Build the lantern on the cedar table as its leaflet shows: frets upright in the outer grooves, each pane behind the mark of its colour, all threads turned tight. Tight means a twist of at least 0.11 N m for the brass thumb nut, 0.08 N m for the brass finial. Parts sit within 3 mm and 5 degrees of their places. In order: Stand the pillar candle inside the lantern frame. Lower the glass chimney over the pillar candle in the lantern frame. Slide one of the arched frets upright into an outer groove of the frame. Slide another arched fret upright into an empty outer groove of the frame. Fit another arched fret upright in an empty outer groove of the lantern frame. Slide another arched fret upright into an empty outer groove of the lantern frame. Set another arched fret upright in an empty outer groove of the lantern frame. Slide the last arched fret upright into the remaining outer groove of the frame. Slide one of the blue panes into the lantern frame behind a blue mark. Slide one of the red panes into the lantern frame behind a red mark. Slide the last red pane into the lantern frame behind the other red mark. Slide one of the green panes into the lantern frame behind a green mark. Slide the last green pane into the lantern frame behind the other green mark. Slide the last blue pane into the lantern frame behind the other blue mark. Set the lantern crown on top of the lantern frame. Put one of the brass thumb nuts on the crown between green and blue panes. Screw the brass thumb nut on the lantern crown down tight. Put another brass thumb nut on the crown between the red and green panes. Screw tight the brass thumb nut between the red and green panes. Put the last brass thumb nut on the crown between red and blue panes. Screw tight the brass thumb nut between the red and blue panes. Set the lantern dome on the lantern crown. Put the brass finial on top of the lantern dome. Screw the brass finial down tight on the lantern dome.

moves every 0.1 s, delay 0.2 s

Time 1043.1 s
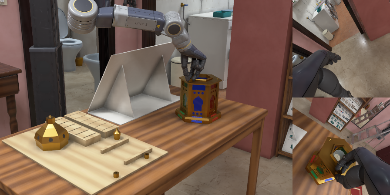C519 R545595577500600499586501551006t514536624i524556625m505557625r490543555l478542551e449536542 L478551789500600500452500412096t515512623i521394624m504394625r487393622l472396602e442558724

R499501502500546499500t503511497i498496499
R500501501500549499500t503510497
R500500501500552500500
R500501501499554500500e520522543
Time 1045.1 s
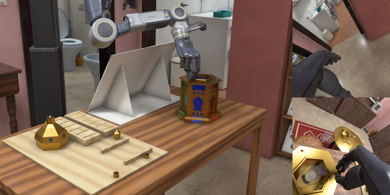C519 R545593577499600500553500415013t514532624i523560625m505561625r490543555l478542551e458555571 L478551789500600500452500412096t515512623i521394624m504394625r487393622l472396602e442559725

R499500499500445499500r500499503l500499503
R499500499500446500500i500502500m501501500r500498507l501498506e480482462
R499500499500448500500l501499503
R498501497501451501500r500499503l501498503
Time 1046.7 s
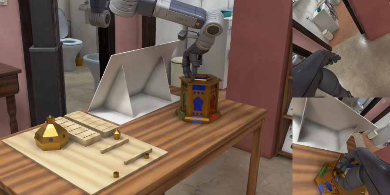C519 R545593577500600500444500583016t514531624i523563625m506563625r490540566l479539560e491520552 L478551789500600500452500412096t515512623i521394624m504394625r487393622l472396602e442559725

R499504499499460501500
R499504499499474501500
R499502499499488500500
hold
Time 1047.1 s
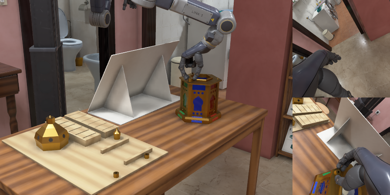C519 R545595577500600500406500535016t514531624i523563625m506563625r490540566l479539560e502516564 L478551789500600500452500412096t515512623i521394624m504394625r487393622l472396602e442559724

hold
hold
hold
Rt501501501i501497500m500497500
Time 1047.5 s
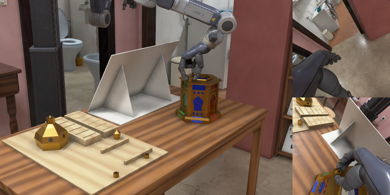C519 R545595577500600500405500532016t514531624i523563625m506563625r490540566l479539560e503516565 L478551789500600500452500412096t515512623i521394624m504394625r487393622l472396602e442559724

Rt501503501i501495500m500495500
Rt500504500i500495500
Rt500505500i500494500m500495500
Rt500501500i499498500m500499500
Rt501505499i499497499m500498499r500500499
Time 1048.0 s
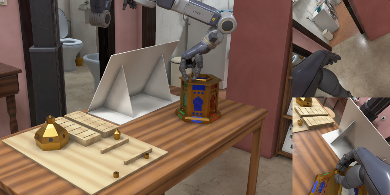C519 R545595577500600500405500533010t515534625i524559626m506558626r490540566l479539560e503516565 L478551789500600500452500412096t515512623i521394624m504394625r487393622l472396602e442559724

Rt501510497i499495498m500497498r500500497l500500498
Rt501513495i499494497m500495497l501500497
R499500500500502500500t501512496r500500497
R498500500500514500500t501510497i499493498m499495498r500500497l501501497
R497500499500530499500t501508498i499494498m499496499e488505482
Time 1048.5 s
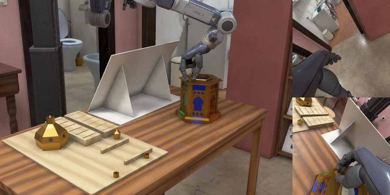C519 R545595577500600499406500534007t515536624i524559625m507558625r490540563l479539557e503516565 L478551789500600500452500412096t515512623i521394624m504394625r487393622l472396602e442559724

R497500499500543499500t502508498r500500497l500500498
R497500500501551499500t503510497r500500497l500500498e467512465
R498500500501555499500t504512497i498495499l500500498
R498500500501556500500t504513496m500496498r499501497l500501498
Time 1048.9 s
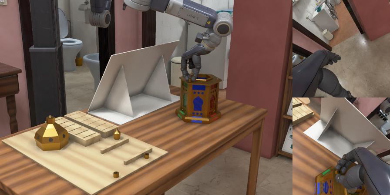C519 R545595577500600499440501580007t513535624i524557625m506556625r491540560l479540554e493520554 L478551789500600500452500412096t515512623i521394624m504394625r487393622l472396602e442559724

R498500501500556500500l500501498e443522475
R497500501500555499500i499494498
R497501501500555499500r500501499l500501499e443520489
R498501501500554499500
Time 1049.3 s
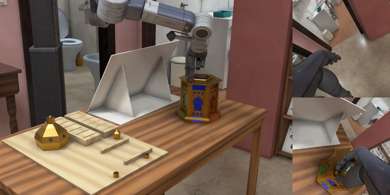C519 R545595576500600499520501598006t513536624i524557626m506557625r490541557l479541552e469529542 L478551789500600500452500412096t515512623i521394624m504394625r487393622l472396602e442559725

R498500502500550499500
R498500502500545499500t505512497r500502499
R498501502500543499500
R499501503500543500500
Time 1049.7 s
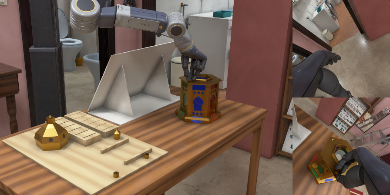C519 R545595576499600499581501558006t513536624i524557626m506557625r490542556l478542551e450536542 L478551789500600500452500412096t515512623i521394624m504394625r487393622l472396602e442559724

R499500503500544500500
R500500503499546499500
R500500502499549499500
R500499502499551500500e512527548
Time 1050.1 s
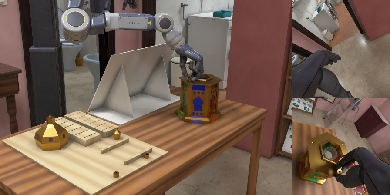C519 R545595576500600500600500495006t514536625i524557625m506557625r490543556l478542551e443549556 L478551789500600500452500412096t515512623i521394624m504394625r487393622l472396602e442559724

R500500502499552500500
R500500501499553500500e537503517
R500500501499555500500
R501499501499552500500
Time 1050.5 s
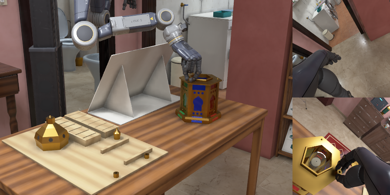C519 R544595577500600501568501426006t514536625i524557626m506557625r490543556l478542551e452556571 L478551789500600500452500412096t515512623i521394624m504394625r487393622l472396602e442559725

R501499501499545500500t506512496i498493498e546489507
R500499501499533500500
R500499500499516500500
R500499500
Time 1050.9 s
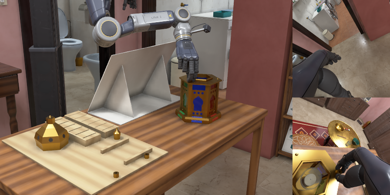C519 R545595577500600500508500400006t514536624i524558626m506557625r490543556l478542551e470552574 L478551789500600500452500412096t515512623i521394624m504394625r487393622l472396602e442559725

hold
R500499500500500500500
hold
hold
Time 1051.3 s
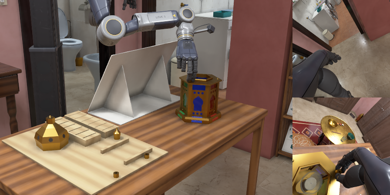C519 R545595577500600500504500400006t515536624i524558626m506557625r490543556l478542551e471552575 L478551789500600500452500412096t515512623i521394624m504394625r487393622l472396602e442559725

R500499500499499500500t502506498i499496498m500497499
R500499500499497500500t500501500i500499500m500499500
R500497500500490500500t500499500i500502500m500501500
R500494500500481500500t500498500i500503500m500503500
R500494500500465500500t500497500i500504500m500504500e470507490
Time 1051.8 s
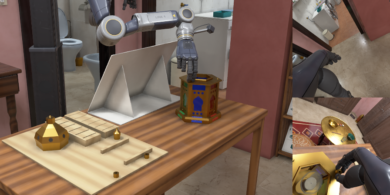C519 R545595577500600500510500400008t515535625i524559626m506558625r490543556l478542551e470552574 L478551789500600500452500412096t515512623i521394624m504394625r487393622l472396602e442559725

R499495500500450501500t500496500i500504500m500503500e455509490
R497498500500443501500i500504500m500502500r500499501l500499501e449508494
R498499500500443500500i500501500r500499502l500499504
R498499500500445499500r500498506l500499503e467494480
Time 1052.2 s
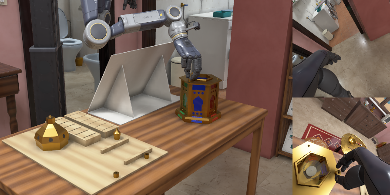C519 R545593577499600500570501428017t515531625i524563626m506562625r490543556l478541551e453556571 L478551789500600500452500412096t515512623i521394624m504394625r487393622l472396602e442559725

R499500500500446500500r500499504l501499506
R499501498500448500500i499499499r500498506l501499504
R498501498501451501500r500499505l501499504
R498500498501453501500
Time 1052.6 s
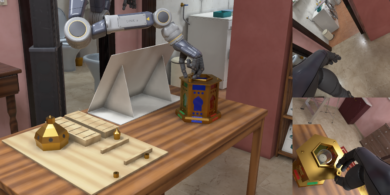C519 R545593577500600499600500501017t515530625i524563626m506562625r490541562l479540557e444549557 L478551789500600500452500412096t515512623i521394624m504394625r487393622l472396602e442559725

R499499498501454501500
R499499498501454500500r500500501
R500498499501452500500
R500498500501449501500
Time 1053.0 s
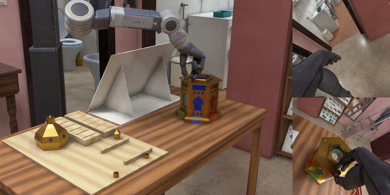C519 R544593576500600498576501565017t515530625i523563625m506562625r490540565l479539559e452535542 L478551789500600500452500412096t515512623i521394624m504394625r487393622l472396602e442559725

R501498501501446501500
R501499501501443500500
R500499500501442500500e562476518
R500498500500441500500
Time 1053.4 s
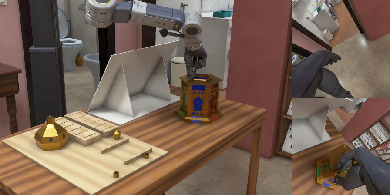C519 R545593576500600499506501600017t515530625i523563625m506562625r490540566l479539559e473527543 L478551789500600500452500412096t515512623i521394624m504394625r487393622l472396602e442559725

R500499501500441500500
R499501501499441501500
R499502500499447501500e538485539
R499504500499460500500
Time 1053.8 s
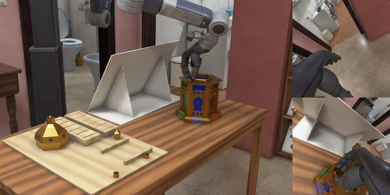C519 R545594577500600500427500568017t515530625i523563625m506562625r490540566l479539559e496519557 L478551789500600500452500412096t515512623i521394624m504394625r487393622l472396602e442559724

R499504499499474500500
hold
R498500499500497500500
hold
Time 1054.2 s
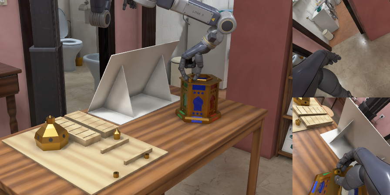C519 R545595577500600500406500533017t515530625i523563625m506562625r490540566l479539559e503516565 L478551789500600500452500412096t515512623i521394624m504394625r487393622l472396602e442559725

hold
hold
Rt500504500i500498500m501497500
Rt500506500i500496500m501495500
Rm500495500
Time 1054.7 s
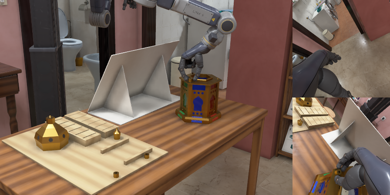C519 R545595577500600500405500532016t515531625i523562625m506562625r490540566l479539559e503516565 L478551789500600500452500412096t515512623i521394624m504394625r487393622l472396602e442559725

Ri500496500m500495500
Ri501500500m500499499
Rt501507498i500498499m500498499r500500499
Rt502512496i499496498m500496497r500500497l500500498
Rt502514495i499495498m499495497
R498500500500502500500t502512496r500500497l501500497
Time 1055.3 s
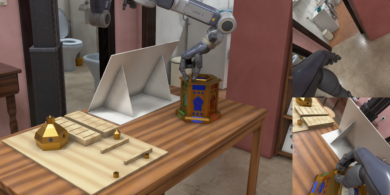C519 R545595577500600500405500533009t514535625i524560625m507558625r490540565l479539559e503516565 L478551789500600500452500412096t515512623i521394624m504394625r487393622l472396602e442559725

R498500499500514500500i499494498m499495498r500500497
R498500499500530500500m500496499l501501498
R497500499500543499500m500498500r500500497l500500498e477508473
R497500499500552499500
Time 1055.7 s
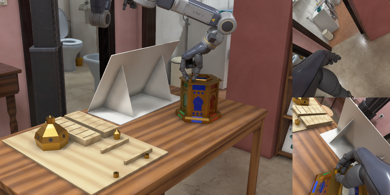C519 R545595577500600500411500546006t514536624i524559625m506556624r490540562l479539556e500518562 L478551789500600500452500412096t515512623i521394624m504394625r487393622l472396602e442559725

R497500500500556500500t503512496r500500497l500500498e455517464
R497500500501556500500
R497500501501556499500e442522473
R497500501500557499500r499501498l500501498
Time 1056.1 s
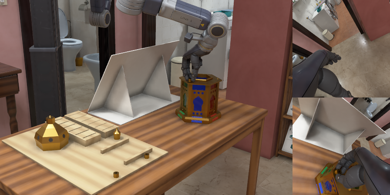C519 R545595576500600499468501595006t513536624i524559625m506555624r491540559l479540554e482524547 L478551789500600500452500412096t515512623i521394624m504394625r487393622l472396602e442559724

R497500501500556499500e443520489
R497501502501554499500
R497500502501550499500t504511497r500502499l500501499
R498500503501546499500
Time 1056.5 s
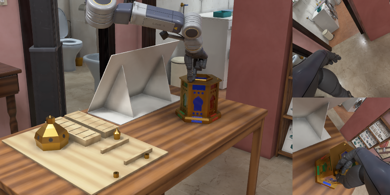C519 R545595576500600498548502588006t513536624i524559625m506556625r490541557l478541552e458533541 L478550789500600500452500412096t515512623i521394624m504394625r487393622l472396602e442558724

R498501503500544500500
R499500504500544500500
R499500504500544499500
R500500503500546498500
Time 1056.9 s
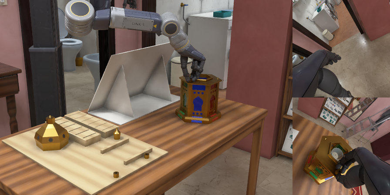C519 R545595576499600499593501537006t513537624i524559625m506556625r490542556l478541551e446541547 L478551789500600500452500412096t515512623i521394624m504394625r487393622l472396602e442559724

R500499503500549499500e500535553
R501499503500552499500t505512496i498494498
R501500502500555499500e526515534
R501500502500556499500 L500500500
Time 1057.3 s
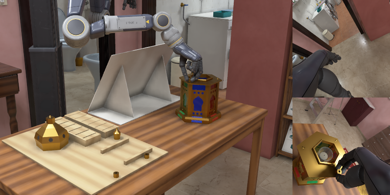C519 R544595576499600500595501468006t513536624i524559625m506556625r490542556l478541551e445555568 L478551789500600500452500412096t515512623i521394624m504394625r487393622l472396602e442559725

R501499501499556499500e550494507
R501499501499552500500
R502499500500546500500
R501498500500532499500
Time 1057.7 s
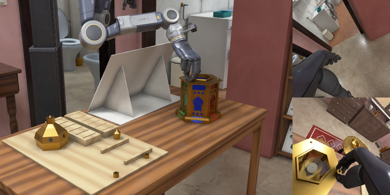C519 R544595577500600500541500409006t513536624i523559625m506556625r490542556l478541551e463554573 L478551789500600500452500412096t515512623i521394624m504394625r487393622l472396602e442559725

R501498500499515499500
R501499500
hold
hold
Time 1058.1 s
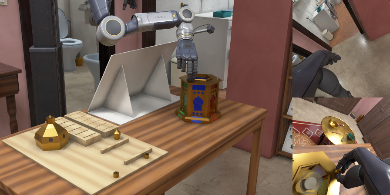C519 R545595577500600499504499400006t513536624i523559625m505556625r490542556l478541551e471552575 L478551789500600500452500412096t515512623i521394624m504394625r487393622l472396602e442559725

Rt503506498i500496499m500498499
R501498499501497500500t499500500i500499500m500500501
R501496499501491500500t500498500i500502500m500502500
R501494500500482499500t500497500i499503500m500503500e486503492
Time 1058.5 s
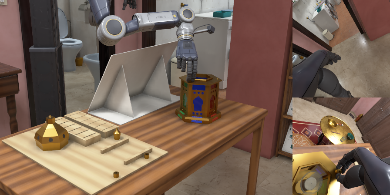C519 R544595577499600499504499400007t513536624i523560625m505557625r490542556l478541551e471552575 L478551789500600500452500412096t515512623i521394624m504394625r487393622l472396602e442559725

R500494500500464499500i500503500m500504500e469507489
R499495500500449500500m500502499e453510491
R498497500500443500500t500498500i500499500e449509495
R498498500500443500500t501498500i500499500m500502500r500498503l501498503
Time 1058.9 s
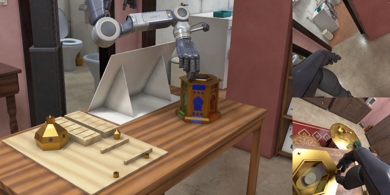C519 R545594577499600500543500410013t513533624i523563625m505560625r490542556l478541551e458555571 L478551789500600500452500412096t515512623i521394624m504394625r487393622l472396602e442559725

R499499500500445500500m501502500r500498506l501498505e467494481
R499499500500446499500t502499500r500499505l500499504
R499500498501448500500m501501500r500500503l500499502
R498501498501451501500i501501500r500500502l500500502
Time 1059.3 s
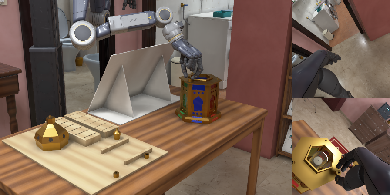C519 R545593577499600499596500472016t514531624i523562625m506562625r490540560l479539554e444553563 L478551789500600500452500412096t515512623i521394624m504394625r487393622l472396602e442558724

R498500498501453500500r500500502
R499499498501454500500r500500502
R500499499501454500500r500500502l500500502
R500498500501452501500r500500502
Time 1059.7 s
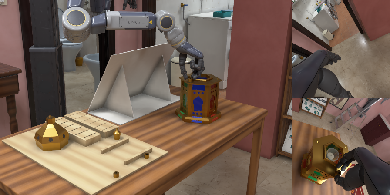C519 R544594577500600499590501543017t515531624i524563625m506563625r490541563l478539557e448538544 L478551789500600500452500412096t515512623i521394624m504394625r487393622l472396602e442559724

R500498500501449501500r500500502
R501498500501446500500r500500502l501500501
R501498500501443500500
R500498501501442500500e562475517
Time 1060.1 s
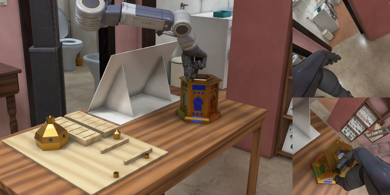C519 R544594576499600499538501593017t515531624i524563625m507563625r490541565l478539559e466530542 L478551789500600500452500412096t515512623i521394624m504394625r487393622l472396602e442559724

R500498501500441500500
R500499500499441500500
R499501501499441501500
R499502501500447501500e539485539
